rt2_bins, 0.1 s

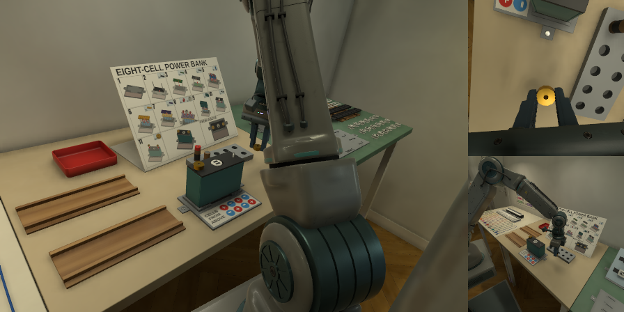R 497 -295 902, 1 -1 -100, 88 47 0, 23. Camera -66 250 1282, 68 -55 -48, -58 -81 12

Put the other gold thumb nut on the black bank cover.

0 125 140 133 128 128 142 255
